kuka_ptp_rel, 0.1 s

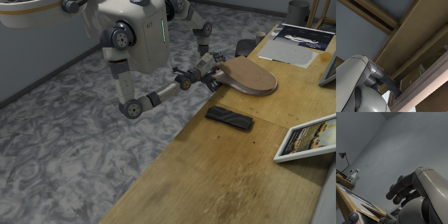R joints 14 17 -70 106 11 4 8, 279 211 887, 28 83 -48, 15 45 88, 30, tips 15 24 125, 21 69 125, 4 69 126, -13 70 122, -27 71 109. L joints 11 48 -93 69 -119 -92 -32, 304 206 807, 39 -44 81, -83 20 52, 59, tips 21 30 115, 22 -49 122, 5 -40 64, -10 -37 59, -21 -38 54. Torso joints 539. Camera 766 -734 1566, -49 55 -68, 80 59 -9

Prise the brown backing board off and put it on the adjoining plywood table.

R: GRIP(29.8)
L: GRIP(59.0)
